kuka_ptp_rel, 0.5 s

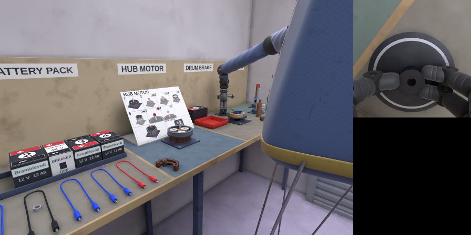R joints 94 68 -122 55 -67 16 -35, 679 -930 8, 0 0 -100, -42 91 0, 27, tips 0 -28 159, 15 23 160, -15 21 160. Torso joints 715. Base. Camera 89 565 386, 56 -79 -25, -82 -58 -2

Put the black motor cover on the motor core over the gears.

PTP_REL {A1 8.46, A2 5.31, A3 2.85, A4 11.40, A5 -8.55, A6 -7.01, A7 3.40}
GRIP(12.5)
SET_thumb({thumb_x 0.0, thumb_y 1.4, thumb_z -0.9})
SET_index({index_x 0.0, index_y -1.4, index_z -1.4})
SET_middle({middle_x 0.0, middle_y -1.1, middle_z 0.0})
